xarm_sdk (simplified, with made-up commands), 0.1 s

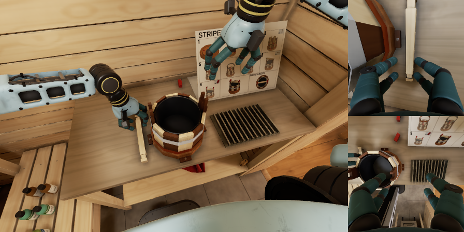R 415 -249 1112, 11 1 -99, 0 -100 -1, 80, tips 19 -48 131, 19 48 131, -19 48 131, -19 -48 131. L 463 35 884, -2 -18 -98, 1 98 -18, 34, tips 18 25 131, 19 -25 131, -19 -24 131, -19 25 131. Base. Head -15 54. Camera 125 -20 1363, 56 -15 -81, -26 -96 0
right.set_servo_cartesian([415.3, -248.9, 1111.9, -179.3, -6.5, 0.1])
right.set_gripper_position(608)
right.move_thumb(18.7, -47.9, 131.1)
right.move_index(18.6, 48.2, 130.8)
right.move_middle(-18.6, 48.0, 130.9)
right.move_ring(-18.6, -48.1, 131.3)
left.set_servo_cartesian([463.1, 35.0, 884.3, -169.4, -0.9, 179.1])
left.set_gripper_position(256)
left.move_thumb(18.5, 24.8, 131.1)
left.move_index(18.6, -24.9, 131.4)
left.move_middle(-18.6, -24.5, 131.2)
left.move_ring(-18.6, 24.9, 131.3)
base.move(0.0, 0.0, 0.0)
head.move(-15.3, 54.3)

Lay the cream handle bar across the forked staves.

right.set_servo_cartesian([419.6, -327.2, 1096.3, -179.9, -3.2, 0.2])
right.set_gripper_position(605)
right.move_thumb(18.7, -48.3, 131.1)
right.move_index(18.6, 48.2, 130.5)
right.move_middle(-18.6, 47.8, 130.6)
right.move_ring(-18.6, -47.5, 130.7)
left.set_servo_cartesian([463.3, 34.6, 864.7, -169.0, -0.3, 179.5])
left.set_gripper_position(254)
left.move_thumb(18.5, 24.4, 131.0)
left.move_index(18.6, -24.5, 131.3)
left.move_middle(-18.6, -24.6, 131.2)
left.move_ring(-18.6, 24.5, 131.2)
base.move(-0.1, -0.2, 0.0)
